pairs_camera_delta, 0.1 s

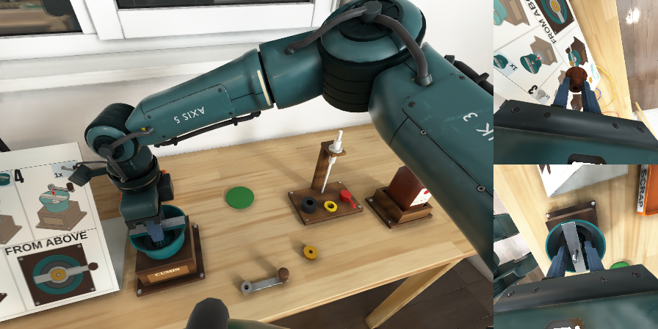R -169 116 442, -1 76 65, -26 -63 73, 34. L -468 89 278, -22 66 71, -42 60 -68, 23. Base. Head -8 41. Camera 500, 0 -76 -66

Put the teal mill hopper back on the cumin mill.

R: position x=+0 y=-7 z=-6 rotation rx=-0.1 ry=+0.0 rz=+0.0 | L: position x=+0 y=+0 z=+0 grip=-23 | base forward=+0 left=+0 turn_left=+0.0
